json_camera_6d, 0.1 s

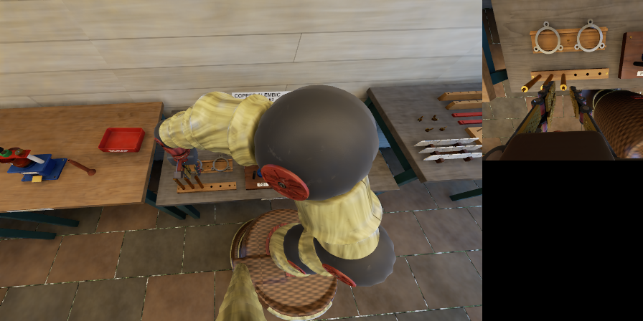R -206 52 725, -1 46 89, 100 -5 4, 29. Base. Camera 872, 0 -47 -88
{"arm": {"position": [-0.206, 0.052, 0.725], "rotation": [-0.063, -0.885, 0.461, 0.998, -0.049, 0.042], "gripper": 0.029}, "base": [0.000, 0.000, 0.000]}

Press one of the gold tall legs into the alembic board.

{"arm": {"position": [-0.205, 0.068, 0.756], "rotation": [-0.063, -0.885, 0.462, 0.998, -0.050, 0.041], "gripper": 0.029}, "base": [0.000, 0.000, 0.000]}
